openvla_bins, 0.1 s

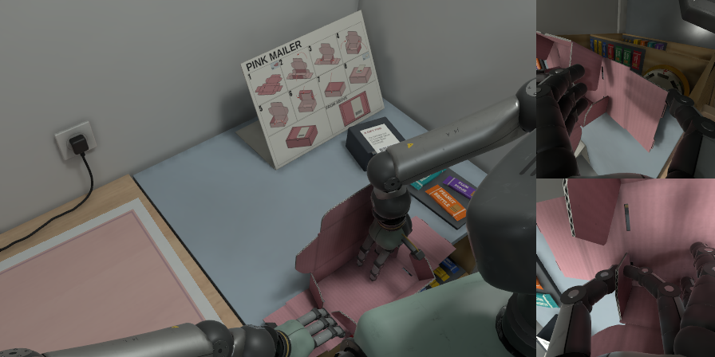R 287 161 1234, 21 52 83, -78 60 -18, 0, tips 0 -11 145, 23 79 144, 0 4 145, -23 78 145. L 91 331 1057, 51 23 83, -62 77 17, 95, tips 0 58 145, 23 -55 147, 0 -55 147, -23 -56 147. Base. Camera 1059, 0 -67 -74

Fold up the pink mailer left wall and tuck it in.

128 128 128 128 128 128 0 128 128 128 128 128 128 128 128 128 128 128 128 130 124 125 128 128 128 189 128 128 128 128 128 128 128 128 128 128 128 128 128 128 128
